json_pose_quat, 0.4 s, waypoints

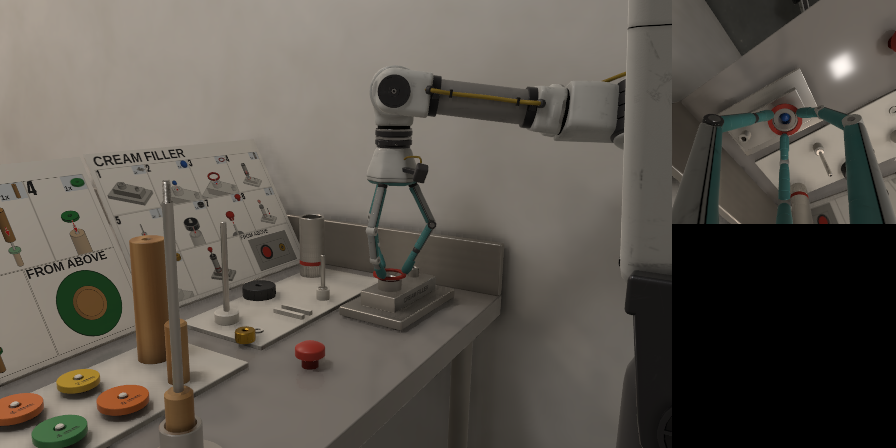R 483 -460 82, 0 0 -100, 86 51 0, 41, tips 0 -24 198, 25 14 199, -23 14 199. Base. Camera 1 391 371, 56 -80 -22, -82 -57 0
{"arm": {"position": [0.483, -0.460, 0.082], "rotation": [0.000, 0.493, 0.870, 0.001], "gripper": 0.041, "thumb": [0.000, -0.024, 0.198], "index": [0.025, 0.014, 0.199], "middle": [-0.023, 0.014, 0.199]}, "base": [0.000, 0.000, 0.000]}

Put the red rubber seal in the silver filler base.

{"arm": {"position": [0.483, -0.460, 0.071], "rotation": [-0.001, 0.588, 0.809, 0.001], "gripper": 0.026, "thumb": [0.000, -0.017, 0.197], "index": [0.014, 0.008, 0.196], "middle": [-0.013, 0.008, 0.196]}}
